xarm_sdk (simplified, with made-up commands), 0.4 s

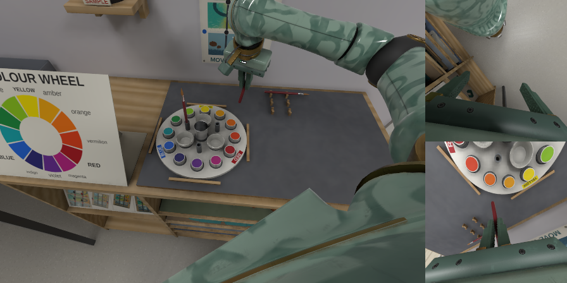R 496 -358 969, 11 -18 -98, 85 53 0, 8. L 223 275 625, 10 -2 -100, -16 99 -4, 110. Base. Head -30 55. Camera 135 -36 1346, 50 -29 -82, -50 -87 0
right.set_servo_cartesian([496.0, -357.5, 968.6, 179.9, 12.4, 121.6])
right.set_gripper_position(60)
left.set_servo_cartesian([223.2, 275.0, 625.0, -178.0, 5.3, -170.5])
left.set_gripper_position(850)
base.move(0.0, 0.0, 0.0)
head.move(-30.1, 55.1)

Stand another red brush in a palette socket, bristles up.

right.set_servo_cartesian([485.4, -304.2, 975.7, 179.8, 26.5, 137.7])
right.set_gripper_position(0)
left.set_servo_cartesian([223.4, 275.2, 625.0, -178.0, 5.3, -170.5])
base.move(-0.1, 0.0, 0.0)
head.move(-30.0, 55.1)
